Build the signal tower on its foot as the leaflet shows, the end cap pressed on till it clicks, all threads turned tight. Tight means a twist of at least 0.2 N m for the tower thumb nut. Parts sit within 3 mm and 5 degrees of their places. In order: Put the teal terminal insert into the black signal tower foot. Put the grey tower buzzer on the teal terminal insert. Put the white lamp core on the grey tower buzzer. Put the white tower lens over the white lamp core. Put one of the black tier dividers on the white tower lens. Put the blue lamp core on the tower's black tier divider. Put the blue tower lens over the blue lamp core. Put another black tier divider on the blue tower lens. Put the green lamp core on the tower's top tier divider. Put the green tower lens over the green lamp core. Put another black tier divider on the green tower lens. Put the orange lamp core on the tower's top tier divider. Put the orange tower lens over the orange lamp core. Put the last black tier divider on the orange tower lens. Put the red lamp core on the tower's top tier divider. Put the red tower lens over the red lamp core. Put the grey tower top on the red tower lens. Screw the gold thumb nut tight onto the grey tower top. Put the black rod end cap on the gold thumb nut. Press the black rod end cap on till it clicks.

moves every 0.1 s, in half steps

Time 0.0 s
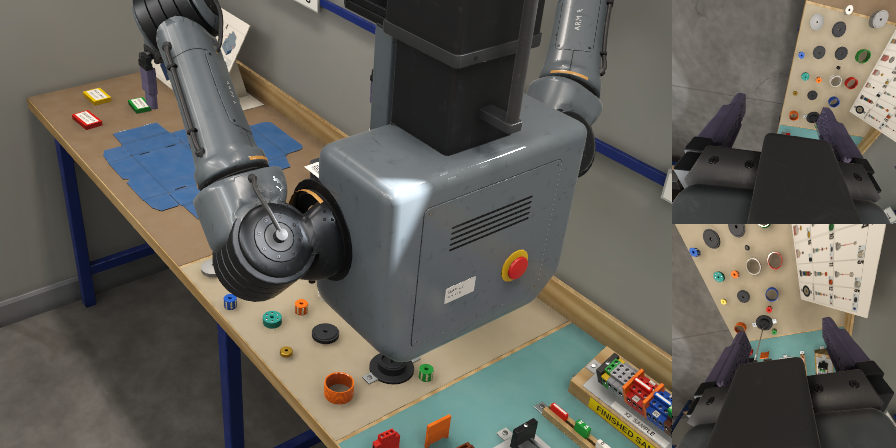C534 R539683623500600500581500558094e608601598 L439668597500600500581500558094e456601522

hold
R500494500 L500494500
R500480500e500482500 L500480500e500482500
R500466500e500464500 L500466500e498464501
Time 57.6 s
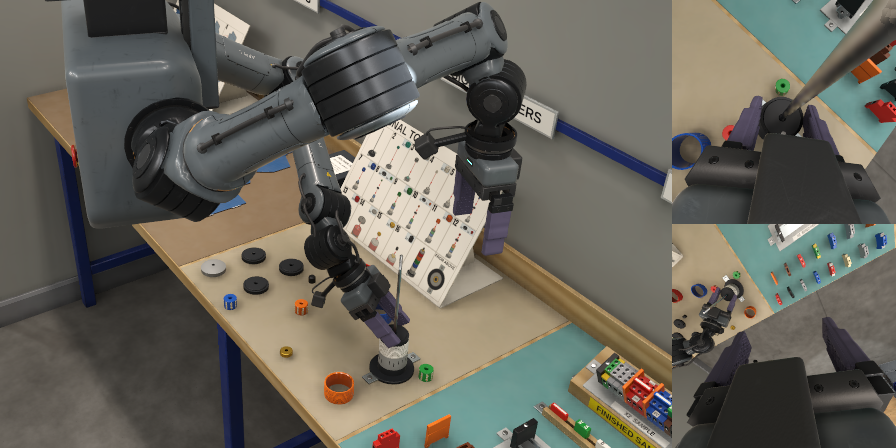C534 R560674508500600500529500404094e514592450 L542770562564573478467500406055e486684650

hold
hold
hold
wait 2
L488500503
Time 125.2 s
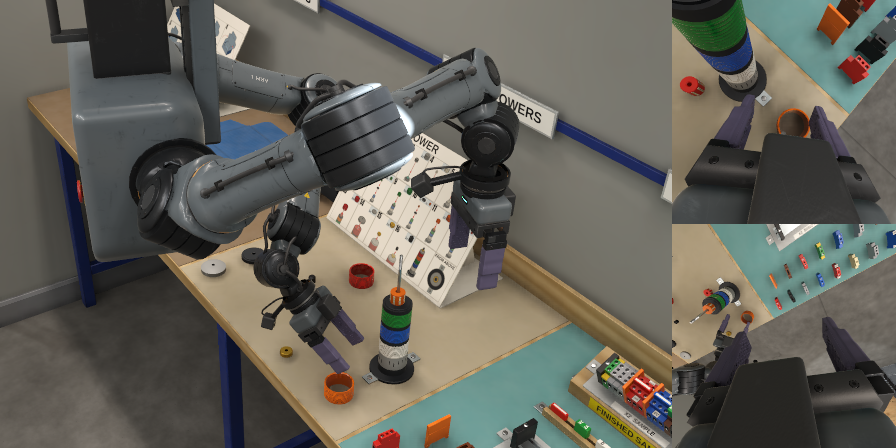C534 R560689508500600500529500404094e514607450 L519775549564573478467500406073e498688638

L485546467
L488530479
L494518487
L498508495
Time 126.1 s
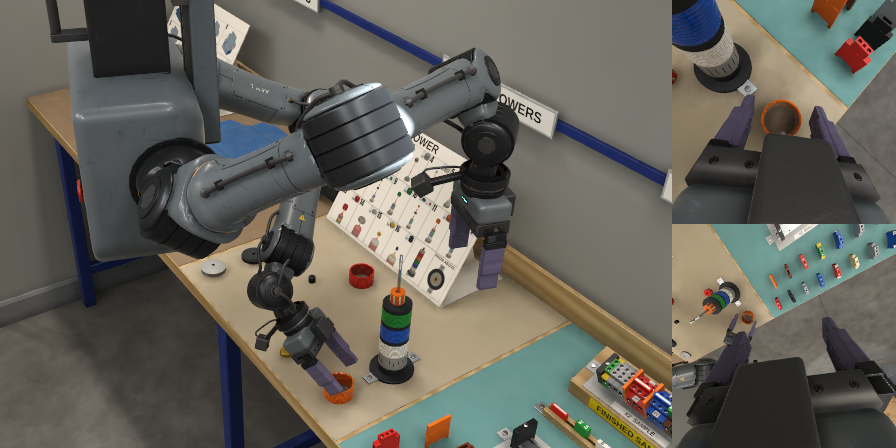C534 R560689508500600500529500404094e514607450 L516782544564573478467500406073e500692629

L497524499
L499526498
L500522500
L500514500500500500478
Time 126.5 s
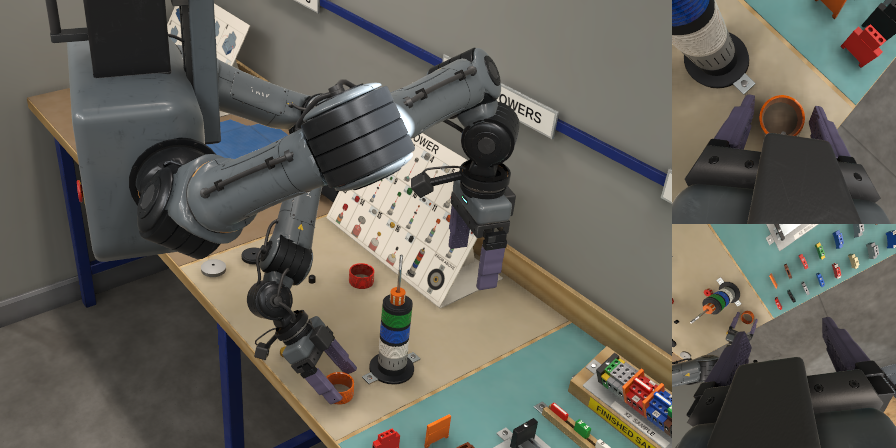C534 R560689508500600500529500404094e514607450 L516787544564573478467500406073e500692626

L500508500
L500504500
hold
hold
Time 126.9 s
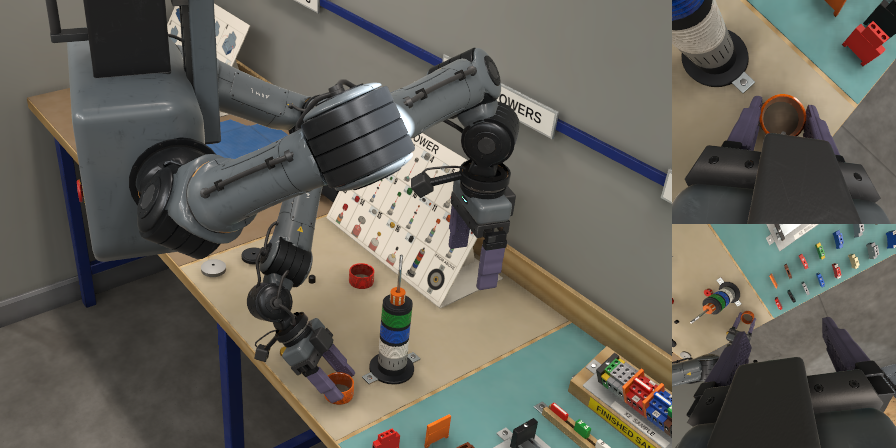C534 R560689508500600500529500404094e514607450 L516788544564573478467500406055e500692625

hold
hold
L500500500500500500495
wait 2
Le496504506
Le483524525
Le470540540
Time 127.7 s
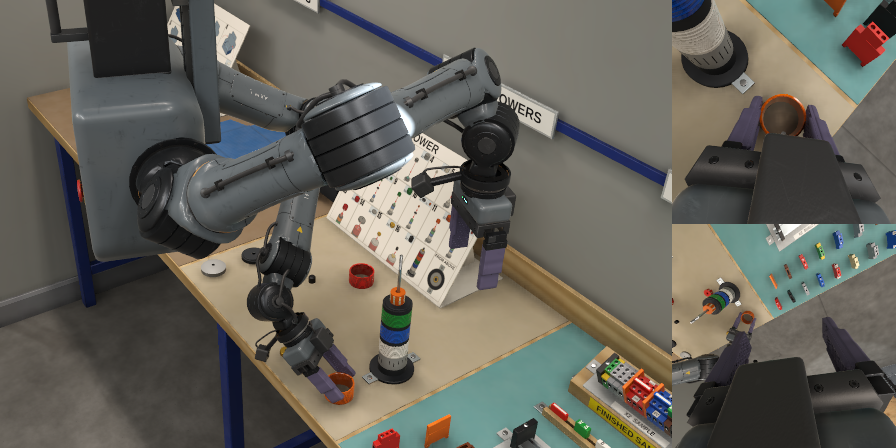C534 R560689508500600500529500404094e514607450 L516788544564573478467500406055e498695628

Le463546541
Le459544536
L499500498e457544532
Le455546527
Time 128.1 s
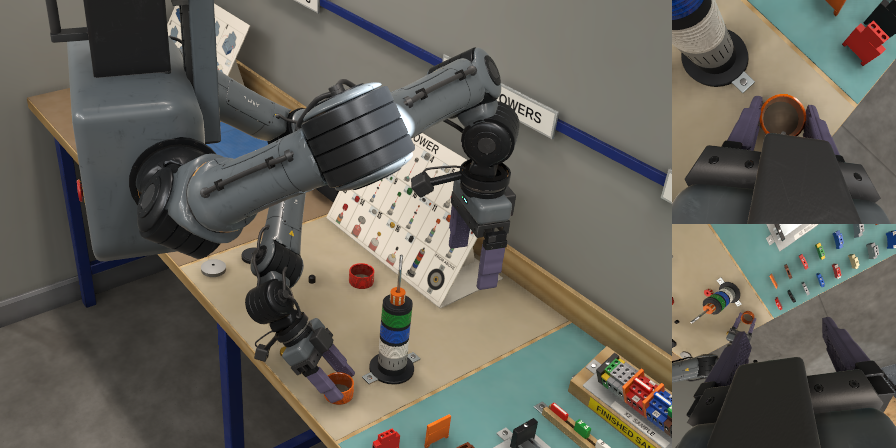C534 R560689508500600500529500404094e514607450 L516788544564574478467500406055e489705636

Le453546523
Le449546518
Le446546516
Le441546511
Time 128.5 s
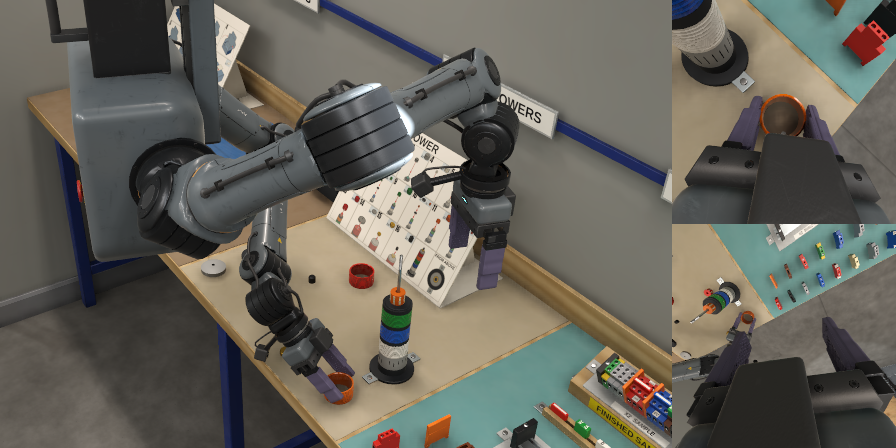C534 R560689508500600500529500404094e514607450 L516788544564574478467500405055e477716640

L500494500e455534507
L500480500
L503456501
L505428502
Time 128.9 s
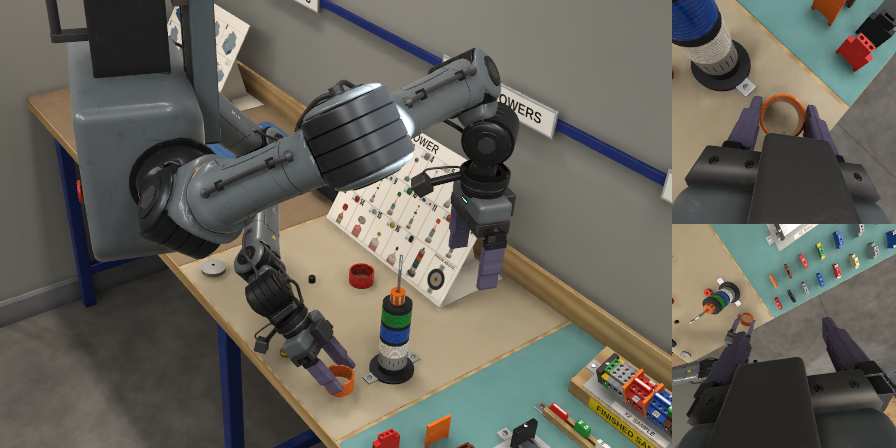C534 R560689508500600500529500404094e514607450 L516781544564573478467500406055e472720642

L509410505
L515400509
L518396512
L521392513
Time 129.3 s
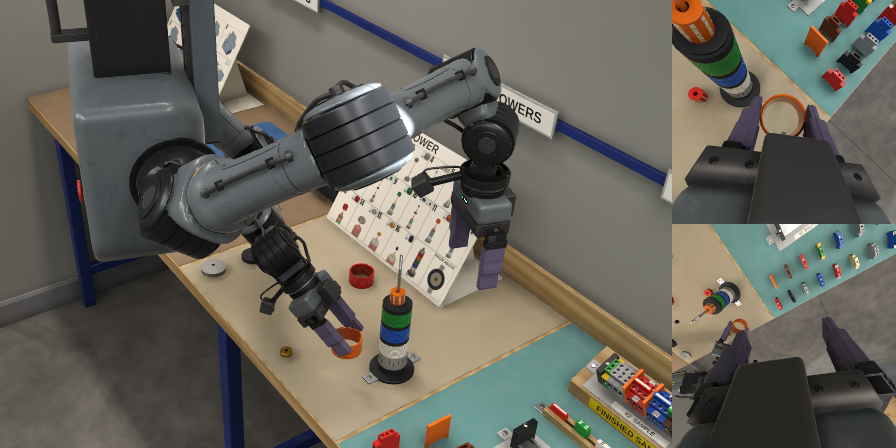C534 R560689508500600500529500404094e514607450 L520758546564574478467500406055e465722647

L521392513
L524392514499500498500
L525390513
L526392515
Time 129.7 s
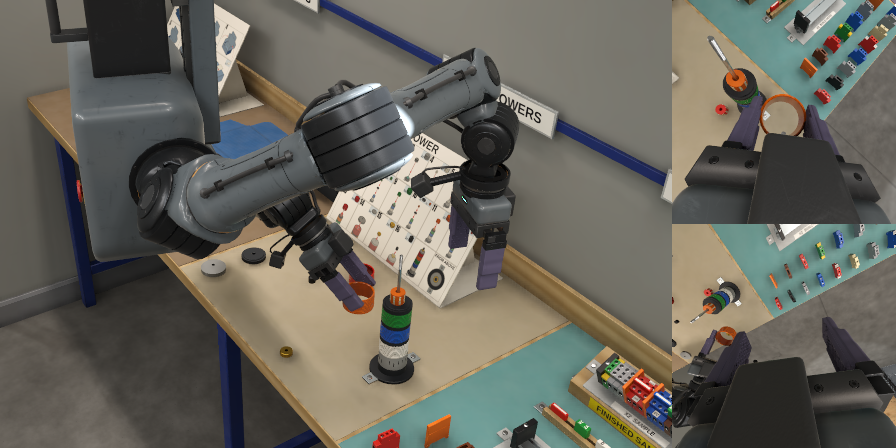C534 R560689508500600500529500404094e514607450 L524735550564573477466500406055e448736633

L528398518e489526397
L531408521e508512405
L539430524e518502424
L549458531e516498442
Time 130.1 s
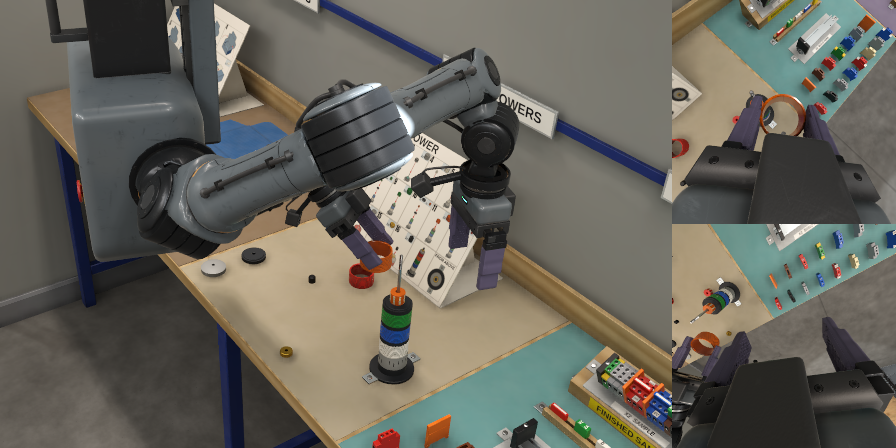C534 R560689508500600500529500404094e514607450 L532717555564573477467500406055e447740612

L550484534e507498457
L548502533e500500467
L538510527e499500478
L525508517e499498487
